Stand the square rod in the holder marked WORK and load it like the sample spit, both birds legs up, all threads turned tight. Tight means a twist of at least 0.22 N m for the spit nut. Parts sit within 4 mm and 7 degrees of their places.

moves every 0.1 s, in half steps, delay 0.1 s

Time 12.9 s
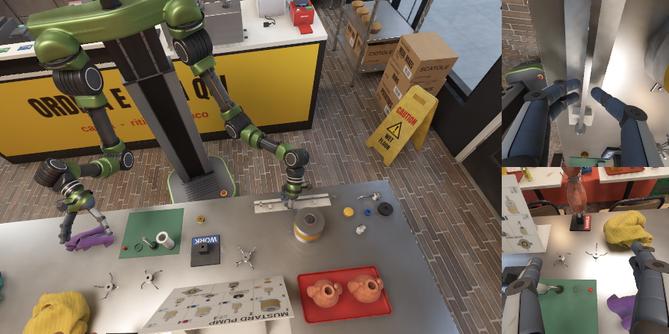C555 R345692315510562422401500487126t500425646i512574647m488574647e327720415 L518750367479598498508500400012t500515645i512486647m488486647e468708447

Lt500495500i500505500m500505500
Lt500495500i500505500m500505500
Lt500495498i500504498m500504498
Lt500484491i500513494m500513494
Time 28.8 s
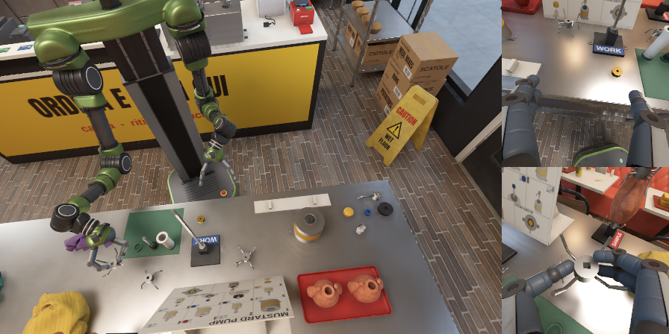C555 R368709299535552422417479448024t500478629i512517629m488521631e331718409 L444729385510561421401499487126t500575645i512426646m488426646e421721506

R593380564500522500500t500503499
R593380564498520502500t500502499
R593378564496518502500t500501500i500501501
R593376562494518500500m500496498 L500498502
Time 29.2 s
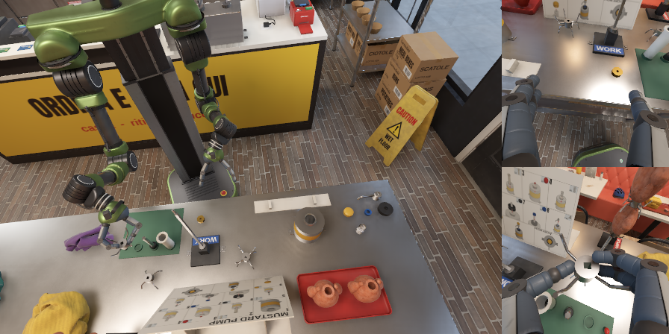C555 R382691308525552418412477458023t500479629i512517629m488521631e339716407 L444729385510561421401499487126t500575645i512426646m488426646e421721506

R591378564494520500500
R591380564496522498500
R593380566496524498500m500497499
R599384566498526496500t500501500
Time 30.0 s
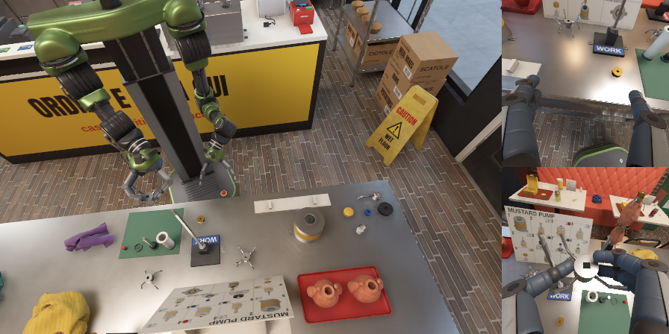C555 R420652329499550413403479488025t500477630i512518630m488521631e377698399 L445729385510561421401499487126t500575645i512426646m488426646e421721506

R598482512500516504500
R560496503t500502499
hold
hold
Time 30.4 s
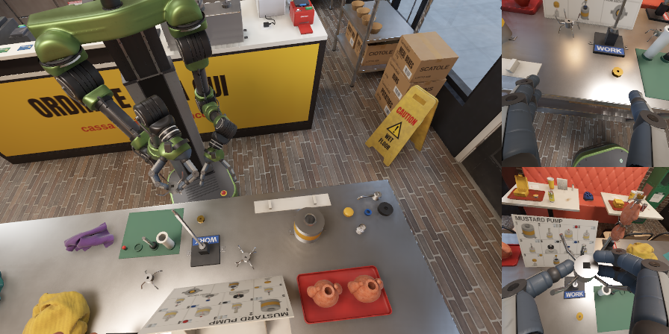C555 R433650330492550414403477496025t500478630i512519630m488521631e386693402 L445729385510561421401499487126t500575645i512426646m488426646e421721506

R496498500
hold
hold
Ri500499500
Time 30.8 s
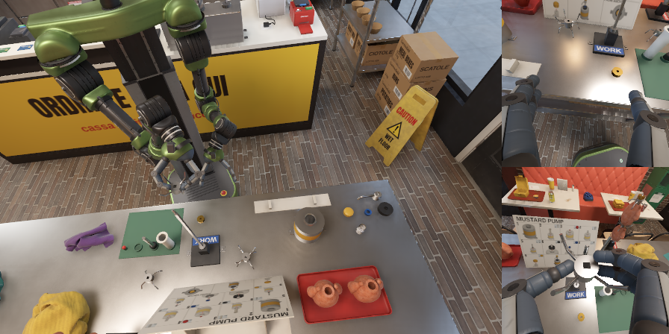C555 R434650330492550414403477495025t500478630i512519630m488521631e386693402 L445729385510561421401499487126t500575645i512426646m488426646e421721506

R496500500500502500500
R494500500
hold
hold
Ri500501500
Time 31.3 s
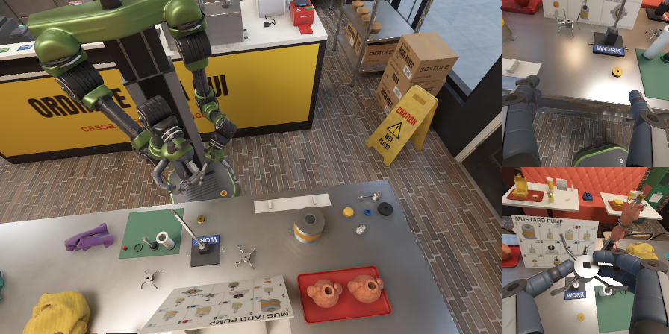C555 R433650330492550414403477496025t500478630i512518630m488521631e386693402 L445729385510561421401499487126t500575645i512426646m488426646e421721506

Rt500501499
hold
R496498492
R494500474t500503499i500499500
R493502456498500498500t500505498i500498499m500495498
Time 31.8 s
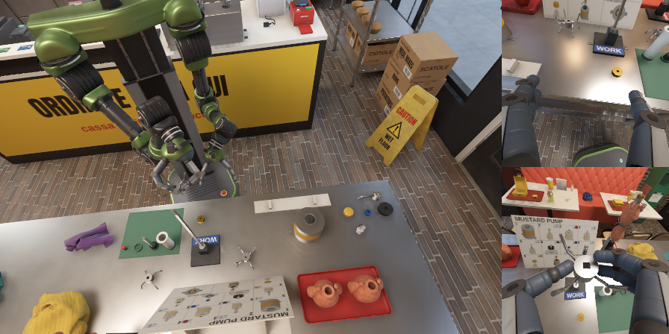C555 R433650328492550414403477496025t500477629i512518630m488521631e386693401 L445729385510561421401499487126t500575645i512426646m488426646e421721506

R493502446
R491502446496500498500
R493502450t500502499
R493504462t500501500i500500501m500496499
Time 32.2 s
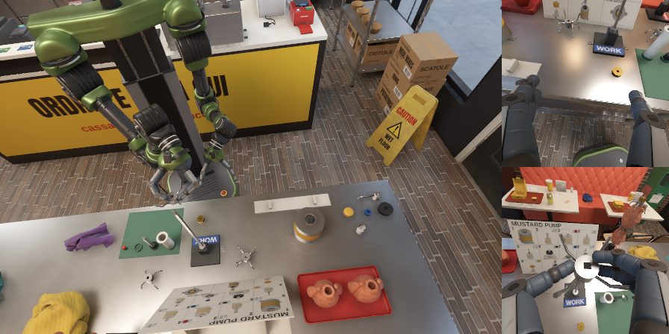C555 R432651320492549413403478497023t500479629i512517629m488521631e383692397 L445729385510561421401499487126t500575645i512426646m488426646e421721506

R494508476i500501501
R496512488
R498512496t500501500m500497498
R498512500i500501500
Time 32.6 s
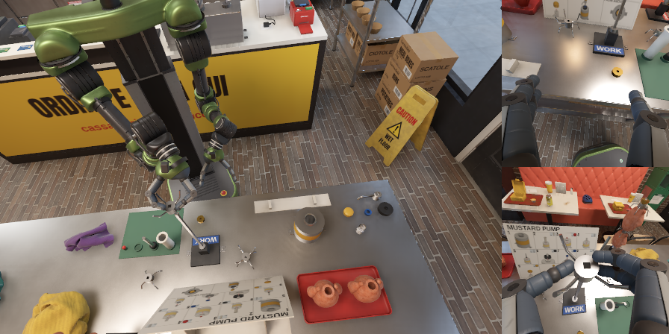C555 R432653315492548413403478497024t500478630i512518630m488521631e382692396 L445729385510561421401499487126t500575645i512426646m488426646e421721506

R498510502
R496508502m500498499
hold
Rm500497499
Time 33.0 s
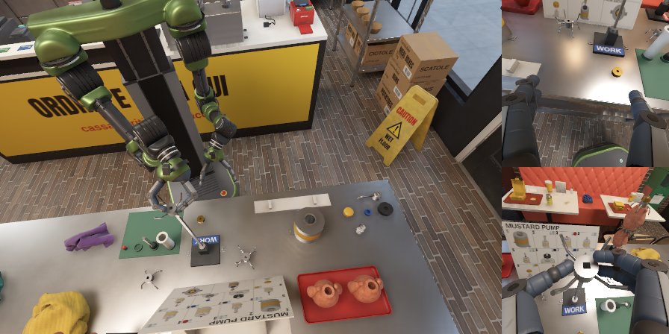C555 R432654315492548413403478497025t500478630i512518630m488521631e381693396 L445729385510561421401499487126t500575645i512426646m488426646e421721506

Rt500502499
hold
hold
R498532502
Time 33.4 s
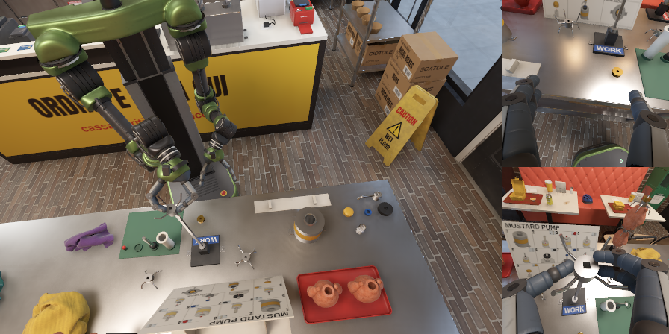C555 R432654315492548413403478497025t500478630i512518630m488521631e381693397 L445729385510561421401499487126t500575645i512426646m488426646e421721506

R498566502
R498600502m500496499
R498612502498500500500t500502499i500499500
R498622502
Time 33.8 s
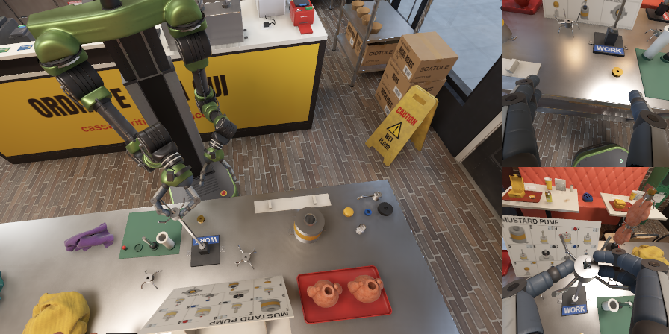C555 R432666315492548413403478497025t500478630i512518630m488521631e375701402 L445729385510561421401499487126t500575645i512426646m488426646e421721506

R498624502
R498624502m500497499
R498622502t500501500i500501500
R498622502
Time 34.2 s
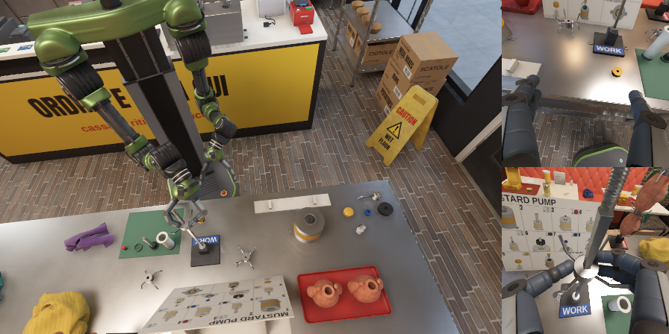C555 R432688315492548413403478497024t500478629i512517630m488521631e366710410 L445729385510561421401499487126t500575645i512426646m488426646e421721506

R498622502498500500500
R498624502m500498499
R498624502
R498622502
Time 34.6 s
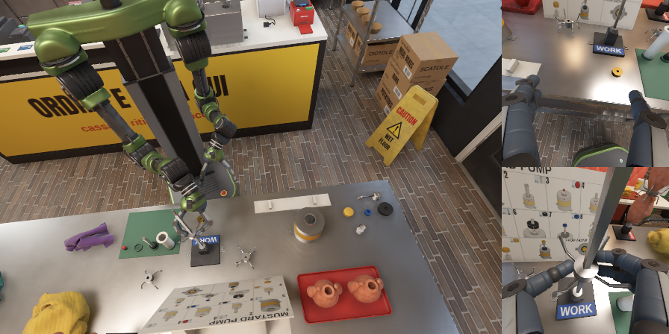C555 R432709315491547412403477497025t500478630i512518630m488521631e359715416 L445729385510561421401499487126t500575645i512426646m488426646e421721506

R498620502
R498606502
R498586502
R498562502
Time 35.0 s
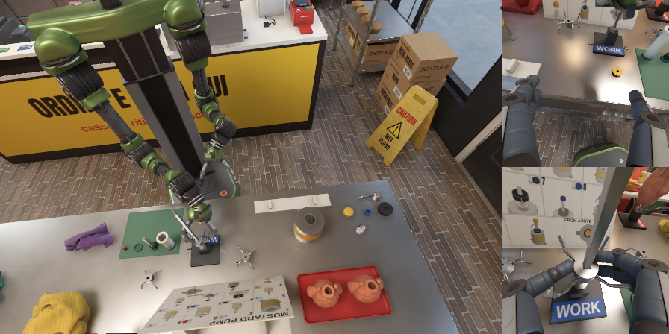C555 R432729315491547412403477497025t500478630i512518630m488521631e355717420 L445729385510561421401499487126t500575645i512426646m488426646e421721506

R498544502
R498524502
hold
hold
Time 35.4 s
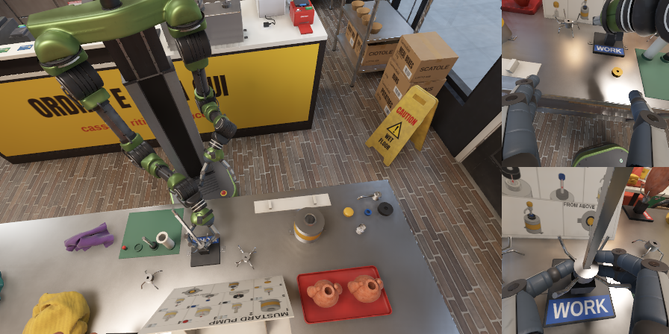C555 R432737315492547412403478497025t500478630i512518630m488521631e355718420 L445729385510561421401499487126t500575645i512426646m488426646e421721506

hold
Rt500501500
Rt500501500m500499500
Rt500498500i500502500m500502500
Rt500497500i500503500m500503500
Rt500495500i500505500m500504500
Rt500492500i500509500m500508500
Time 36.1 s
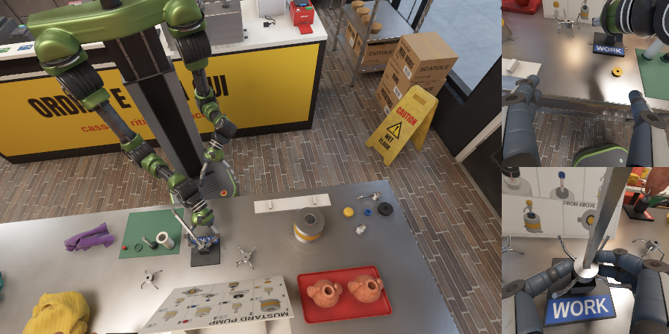C555 R431737315492547412403477497031t500475630i512521630m488523631e355718420 L445729385510561421401499487126t500575645i512426646m488426646e421721506

Ri500510500m500508499
hold
hold
Rm500501500
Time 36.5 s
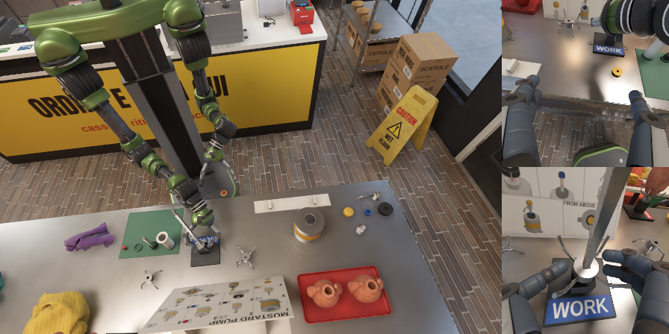C555 R431737315492547412403477497046t500468630i512531630m488531630e355718420 L445729385510561421401499487126t500575645i512426646m488426646e421721506

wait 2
R500466500
R500436506
R502418528
R503424558
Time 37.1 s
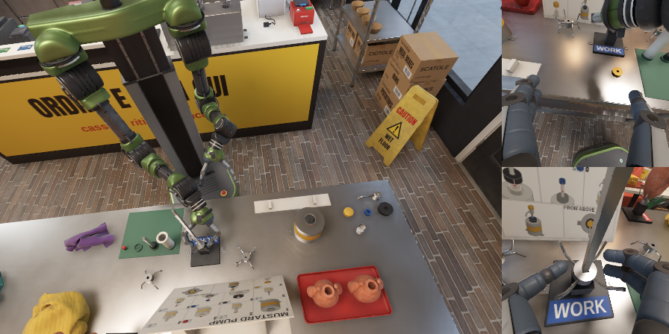C555 R432731315492547412403478497046t500468630i512531630m488531630e355717420 L445729385510561421401499487126t500575645i512426646m488426646e421721506

R501438586
R490448600t500496503i500504504m500504504
R466444603t500488514i500512515m500512515
R442432597t500484514i500518515m500518515
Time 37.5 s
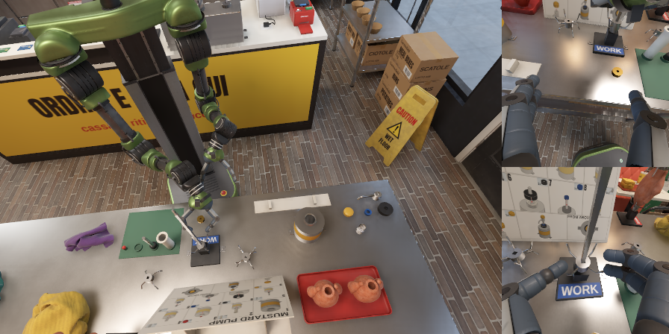C555 R431719332492547412403478497056t500463635i512536637m488537637e352720427 L445729385510561421401499487126t500575645i512426646m488426646e421721506

R426422591500502500500t500477511i500520510m500519510
R423420583t500483504i500518503m500518503
R431430571t500487501i500512501
R445444555m500507500
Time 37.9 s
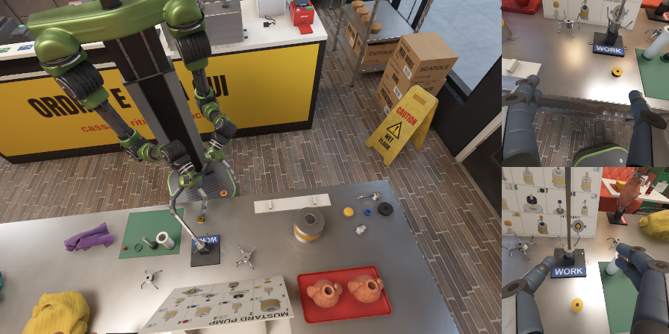C555 R419706347492547412403478497102t500440646i512559647m488559647e344722433 L444729385510561421401499487126t500575645i512426646m488426646e421721506

R467466533
hold
Rt500499500
hold
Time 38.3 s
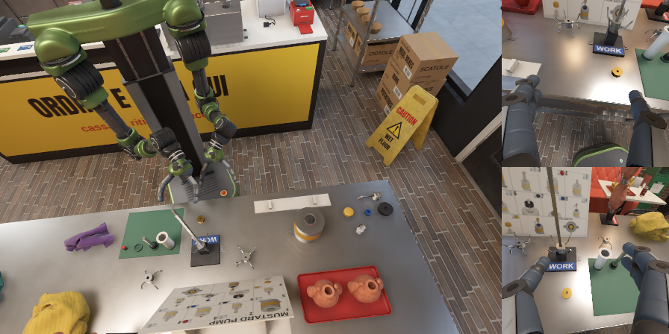C555 R415702351491547412403478498108t500437646i512562647m488562647e342722435 L445729385510561421401499487126t500575645i512426646m488426646e421721506

hold
B501501500
B502504501
B504510502
B507515504
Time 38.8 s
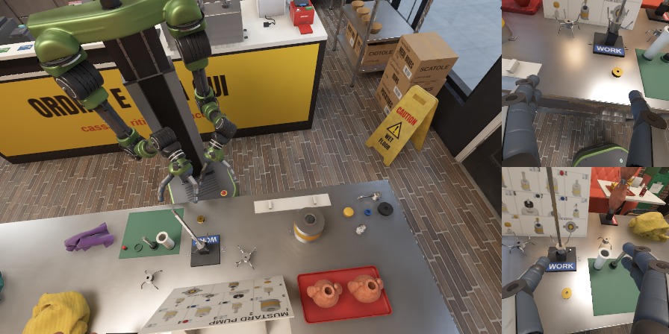C555 R416702351492547412403478497108t500437646i512562647m488562647e345722435 L445729385510561421401499487126t500575645i512426646m488426646e423721506

B510521505
B513525506
B515530507
B517535509
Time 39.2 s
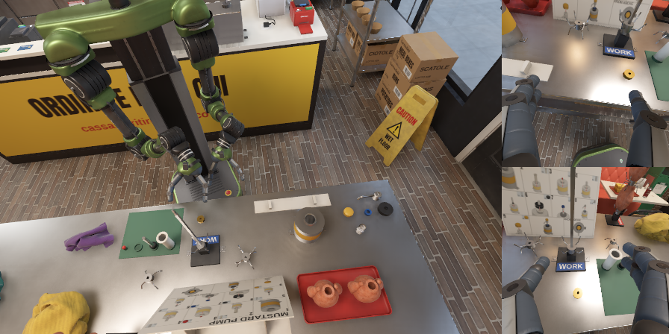C555 R428702351493547412403478496108t500437646i512562647m488562647e357722433 L458729386511561422401499485126t500575645i512426646m488426646e434721506

B518539510
B520543511
B522547512
B524551512
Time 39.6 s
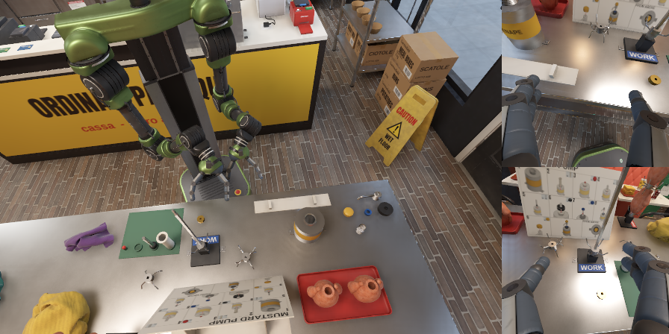C555 R452702352496547412403478493108t500437646i512562647m488562647e379722432 L480729388514561422402499482126t500575645i512426646m488426646e454721507

B526554513
B527557514
B528560515
B529562515
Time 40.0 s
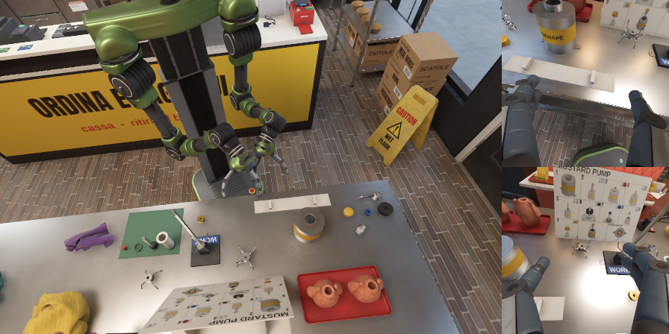C555 R488702354500547412403478488108t500437646i512562647m488562647e408722431 L514729391517561423402499478126t500575645i512426646m488426646e480721509

B530564516
B531566516
B531567517
B531567517
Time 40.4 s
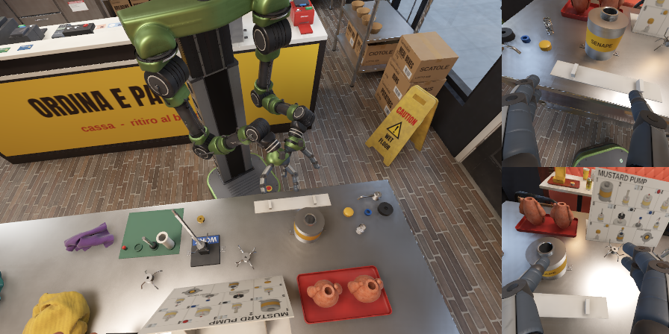C555 R525702359504547412404478484108t500437646i512562647m488562647e441722431 L549729397521561424404499473126t500575645i512426646m488426646e509721513

B532568517
B532568516
B532567516
B531566516
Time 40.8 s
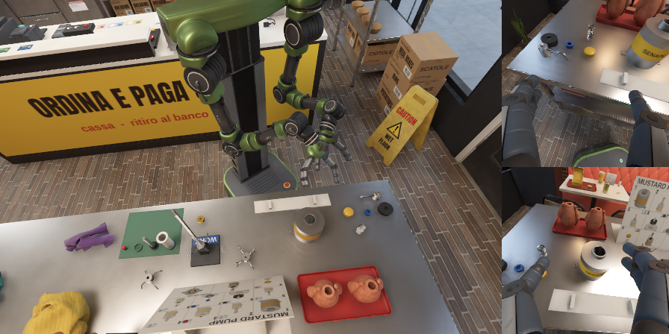C555 R558702364508547412405477480108t500437646i512562647m488562647e476722434 L581729404524561425405499469126t500575645i512426646m488426646e540721519

B530565516
B529563516
R496498502 B529561515
B528558515
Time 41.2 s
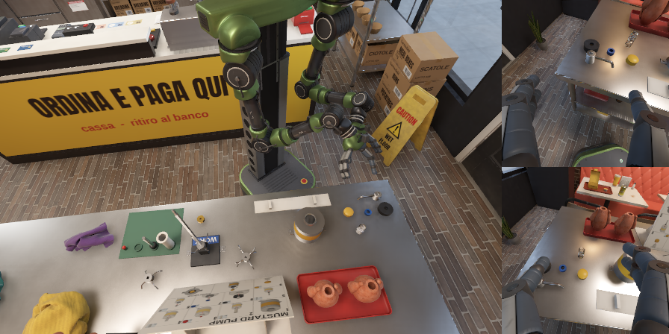C555 R595702372512547413406477475108t500437646i512562647m488562647e508722437 L615729413528561426407499465126t500575645i512426646m488426646e568721525

B526556514
B524553513
B523549512
B522545511
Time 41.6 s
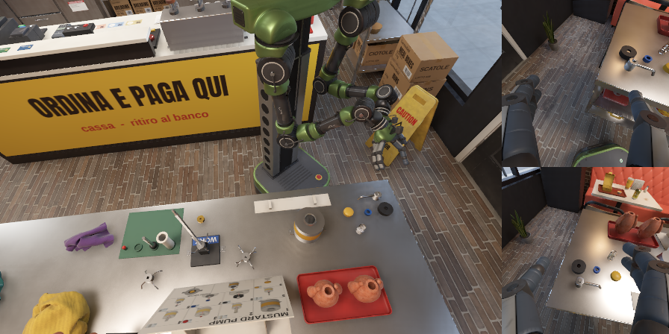C555 R625702380515547413407477471108t500437646i512562647m488562647e535722442 L644729422530561427408499461126t500575645i512426646m488426646e591721532

B520541510
B518537509
B515532508
B513527507
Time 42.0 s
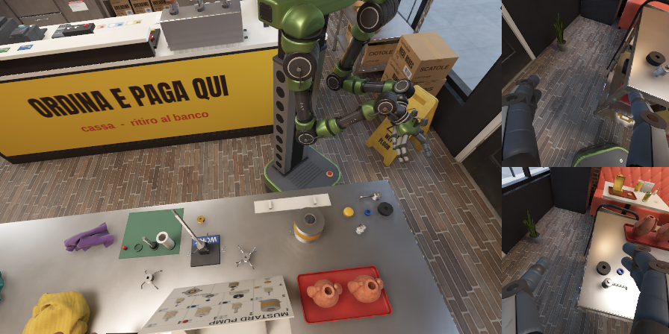C555 R649702387518547414408477468108t500437646i512562647m488562647e554722445 L667729429533561428409499458126t500575645i512426646m488426646e608721537

B511523506
B509518504
B506513503
B503507502
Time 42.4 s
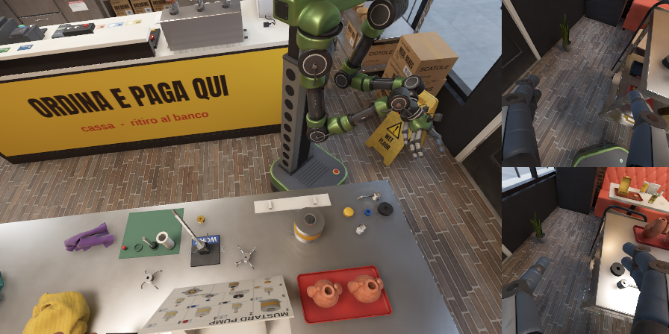C555 R659702391519547414408477467108t500437646i512562647m488562647e564722448 L676729433534561428410499457126t500575645i512426646m488426646e616721540

hold
hold
hold
hold
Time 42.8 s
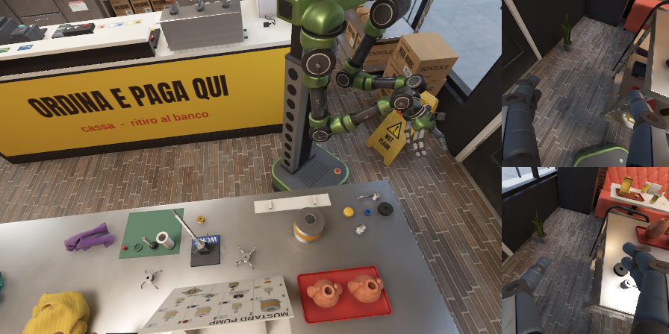C555 R660702391520547414408478467108t500437646i512562647m488562647e564722448 L677729433534561429410499456126t500575645i512426646m488426646e617721540

hold
hold
hold
hold
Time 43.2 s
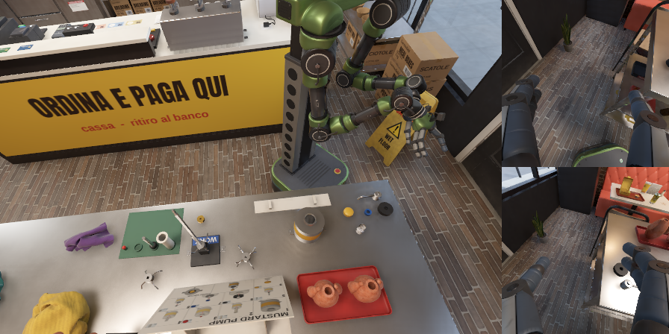C555 R660702391520547414408477467108t500437646i512562647m488562647e565722448 L677729433534561429410499456126t500575645i512426646m488426646e617721540

hold
hold
R482506472496500492500
R465516441492500484500
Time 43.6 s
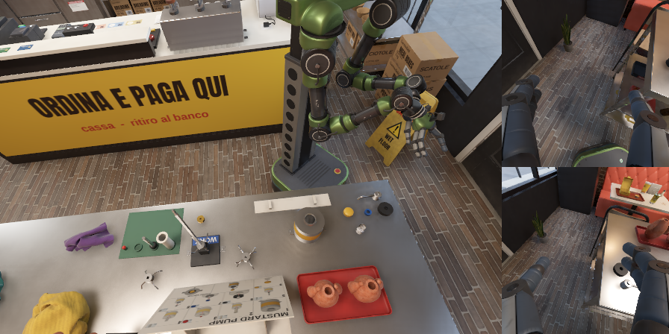C555 R660702391520547414408478467108t500437646i512562647m488562647e564723448 L677729433534561429410499456126t500575645i512426646m488426646e617721540

R444528407488500476500
R430536391484502472500
R422544383485504470500
R420552383483506470500
